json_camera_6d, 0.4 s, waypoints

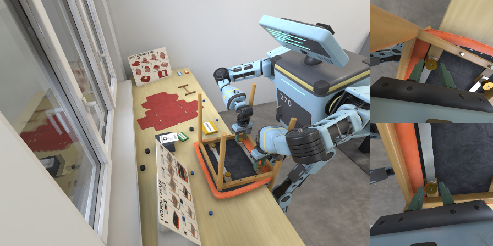R 347 99 1244, 6 78 63, -93 27 -24, 38. L 400 228 1069, 6 79 61, -91 29 -28, 38. Base. Camera 945, -6 -78 -62
{"right": {"position": [0.347, 0.099, 1.244], "rotation": [0.354, 0.570, -0.741, -0.933, 0.267, -0.240], "gripper": 0.038}, "left": {"position": [0.400, 0.228, 1.069], "rotation": [0.399, 0.545, -0.737, -0.915, 0.290, -0.281], "gripper": 0.038}, "base": [0.000, 0.000, 0.000]}

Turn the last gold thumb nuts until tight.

{"right": {"position": [0.348, 0.099, 1.244], "rotation": [0.883, 0.252, -0.395, -0.465, 0.575, -0.673], "gripper": 0.038}, "left": {"position": [0.400, 0.229, 1.069], "rotation": [0.905, 0.212, -0.369, -0.421, 0.581, -0.696], "gripper": 0.038}, "base": [0.000, 0.000, 0.000]}
